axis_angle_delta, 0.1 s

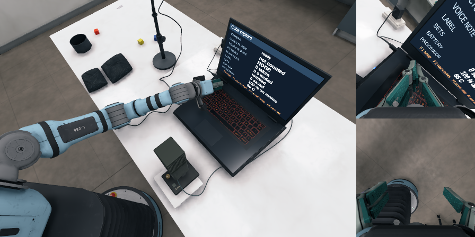R 454 -212 721, 0 0 -100, 0 -100 0, 120. L 542 627 864, 61 60 -51, 75 -26 61, 0. Camera 492 122 1495, -15 46 -88, 99 12 -10

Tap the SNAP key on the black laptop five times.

right position: 0.0 0.0 0.0
left position: -0.1 -0.1 0.2; gripper: 4.0
